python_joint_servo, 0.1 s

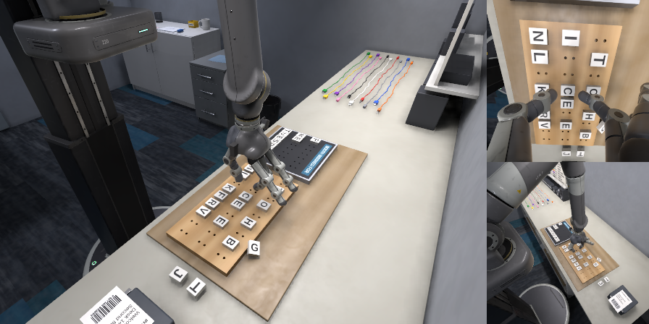R joints -6 59 -2 114 12 9 -2, 502 30 869, 0 0 -100, 99 -16 0, 38, tips 0 -32 176, 30 124 157, 0 30 178, -30 125 157. Torso joints 978. Camera 755 -492 1373, -36 71 -60, 90 44 -2
arm.servo_j([-0.103, 1.027, -0.038, 1.985, 0.213, 0.153, -0.041])
arm.gripper.move(0.038)
arm.move_thumb(0.000, -0.032, 0.176)
arm.move_index(0.030, 0.124, 0.157)
arm.move_middle(0.000, 0.030, 0.178)
arm.move_ring(-0.030, 0.125, 0.157)
torso.move(0.978)

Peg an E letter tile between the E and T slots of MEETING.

arm.servo_j([-0.004, 1.052, -0.028, 1.984, 0.182, 0.125, -0.088])
arm.move_thumb(0.000, -0.031, 0.176)
arm.move_index(0.030, 0.124, 0.158)
